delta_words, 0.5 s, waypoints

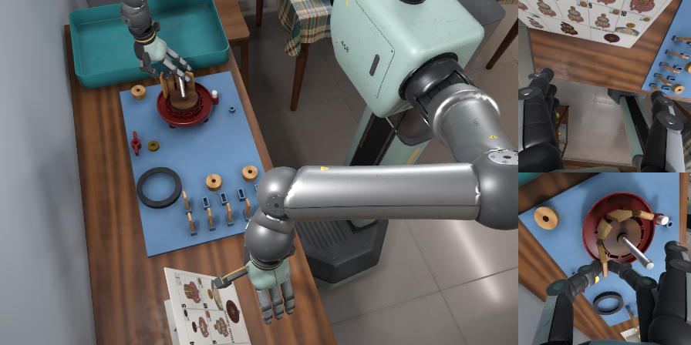R -260 1000 907, 13 99 -1, 99 -13 -4, 3, tips 0 -12 145, 23 84 143, 0 9 146, -23 87 141. L 41 836 235, 0 100 0, -40 0 92, 126, tips 0 76 145, 23 -74 147, 0 -74 147, -23 -74 147. Base. Camera 1183, 4 87 49, 100 -4 0

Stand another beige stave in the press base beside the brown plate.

R left 2 down 3 away 3 tipaway 0 close 3t500507497i500500500m500487494r500501500 L near 1 B500500500
